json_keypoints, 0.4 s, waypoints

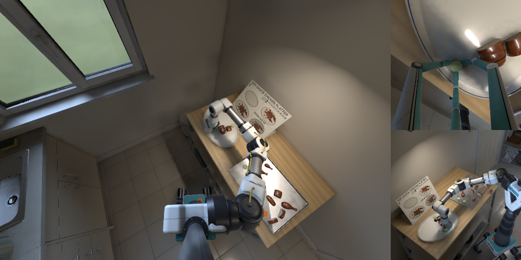R 626 -162 28, -1 1 -100, -75 -66 0, 29, tips 0 -21 199, 18 11 199, -18 10 199. Base. Camera 65 -10 1036, 48 -2 -87, -4 -100 0
{"arm": {"points": [626.8, -162.9, 148.0, 644.6, -145.6, 28.0, 607.6, -177.8, 28.0], "thumb": [0.0, -20.7, 198.9], "index": [18.4, 11.0, 199.3], "middle": [-17.8, 10.4, 199.0]}, "base": [0.0, 0.0, 0.000]}

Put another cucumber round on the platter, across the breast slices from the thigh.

{"arm": {"points": [626.2, -163.3, 144.2, 638.5, -150.8, 24.2, 612.8, -173.2, 24.1], "thumb": [0.0, -15.9, 197.5], "index": [11.4, 6.6, 197.2], "middle": [-10.8, 6.5, 197.0]}, "base": [0.0, -0.1, 0.000]}
